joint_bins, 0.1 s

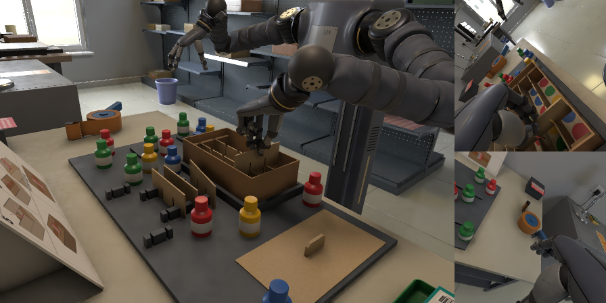R joints 56 58 -38 130 57 -98 54, 473 -246 191, 0 0 -100, 100 0 0, 96, tips 15 -12 123, 21 106 124, 4 106 125, -13 107 122, -28 104 102. L joints 45 63 -35 94 107 -81 -60, 502 308 116, 7 -8 -99, -15 98 -9, 0, tips 15 -39 124, 23 -53 125, 6 -51 125, -10 -41 62, -22 -40 56. Torso joints 631. Base. Camera 824 847 386, -38 -83 -41, -91 41 3

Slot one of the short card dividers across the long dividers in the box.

128 128 128 128 128 128 128 255 128 128 128 128 128 128 128 128 128 128 128 128 128 128 128 124 127 128 127 127 131 125 0 128 128 128 128 128 128 128 128 128 128 128 128 129 127 127 128 128 128 128
